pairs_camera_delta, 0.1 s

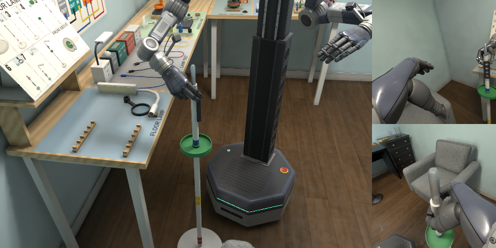R 39 -110 1131, 66 49 57, 25 57 -78, 28, tips 15 26 124, 24 68 125, 7 69 125, -10 40 62, -21 39 56. L 454 -215 1008, -60 68 42, 56 -3 83, 96, tips 15 12 123, 21 -106 124, 4 -106 125, -13 -107 122, -28 -104 102. Base. Camera 1604, -5 -80 -60

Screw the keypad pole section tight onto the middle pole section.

R: position x=+0 y=+2 z=+0 rotation rx=+0.5 ry=+7.4 rz=+5.5 grip=-15 thumb thumb_x=+3 thumb_y=+31 thumb_z=-12 index index_x=-2 index_y=-16 index_z=-5 middle middle_x=-1 middle_y=-18 middle_z=-7 ring ring_x=+0 ring_y=+0 ring_z=-2 little little_x=+0 little_y=+0 little_z=-1 | L: position x=+0 y=+0 z=+0 | base forward=+0 left=+0 turn_left=+0.0
